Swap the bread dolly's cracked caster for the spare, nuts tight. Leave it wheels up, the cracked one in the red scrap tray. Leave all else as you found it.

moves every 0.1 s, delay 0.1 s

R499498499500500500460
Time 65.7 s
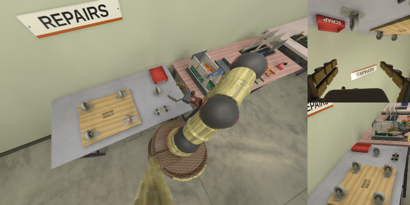C565 R544683370417507556444502417132e596573326

R499497498503500496460
R498496496507499491460
R496494494512498483500
R493492493517496475460
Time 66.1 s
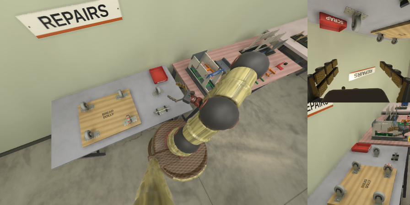C565 R543682370418510556446512417128e595571324

R492490492521494469460
R491489490524491465460
R492488490524488464460
R492488490524486463460
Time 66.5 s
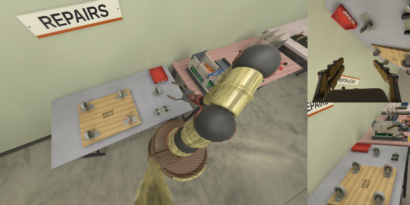C565 R540678367421530554470558424094e584557314

R492489491523484464460
R492489490522482465460
R492489490521479465460
R492489490520477466467
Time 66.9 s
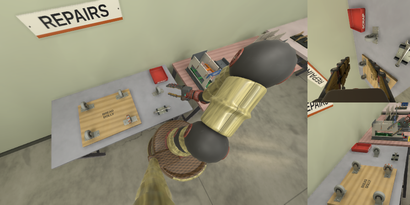C565 R538674363430552550524582448057e568543298

R492489491519475467500
R493489491517473467500
R493488490516472468500
R493488490514470469500
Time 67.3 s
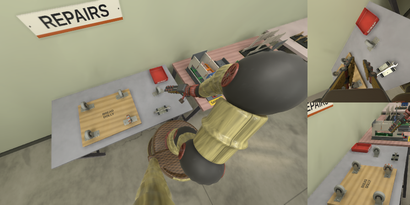C565 R535671360443570542574567488029e553535280

R493489490512468470500
R494490491511467471500
R494490491510465473500
R494490491507464474500
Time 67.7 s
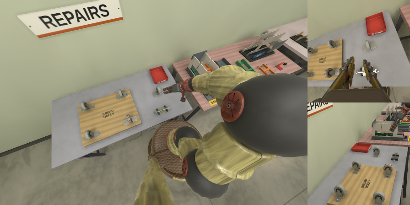C565 R532667357459585534589528537029e547532265

R494491491505463474500
R494491491504462475500
R494492490502461477500
R494492489499461478500
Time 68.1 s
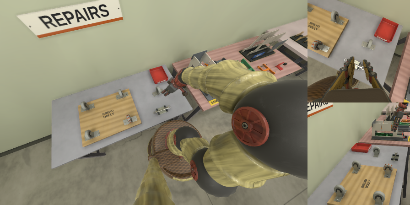C565 R529663353477595523560495580029e547528260

R494493490497460479500
R494494491496459480500
R495497490494461482500
R495498491493465485500
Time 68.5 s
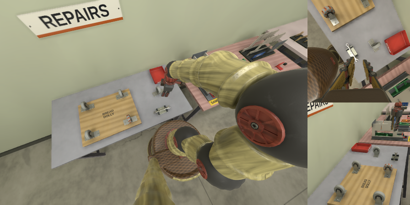C565 R526661349497599511502489599029e548526262

R497502493493473489500
R498505495495482493500
R500505496497490496500
R501502498
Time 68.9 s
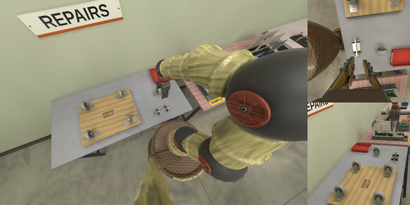C565 R524663347510599504467500594029e546526268

R502499499
hold
hold
hold
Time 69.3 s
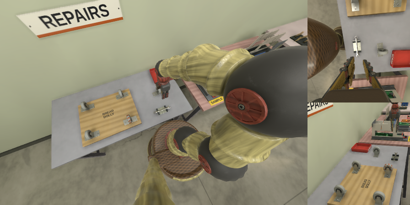C565 R524663347510599504465500594029e546526269

hold
R502498499
hold
hold
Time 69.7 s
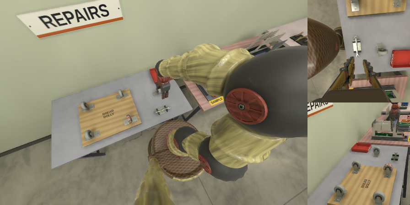C565 R524663347510599504466500594029e546526269

hold
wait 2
R502502499e499502502
R502508499e499508502
R502515499e499514502
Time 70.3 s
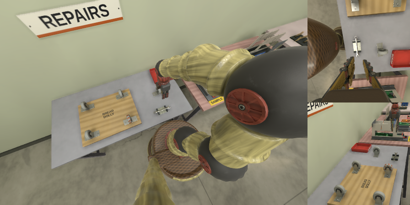C565 R524663347510599504466500594029e546526269

R501520499e499518504
R501521499e498518505
R501518499e499517503
R502516499e500517501
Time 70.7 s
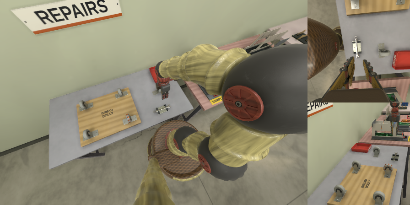C565 R524665347510599504466500594029e545526271

R502515499e500517500
R502516499e500517501
R501516499e499517502
R501515499e499517501
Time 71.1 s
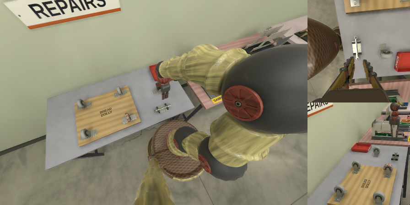C565 R525665347510599504466500594029e545526271

R501515500e500517501
R501516500e499517502
R502516499e500517501
R502515499e500517501
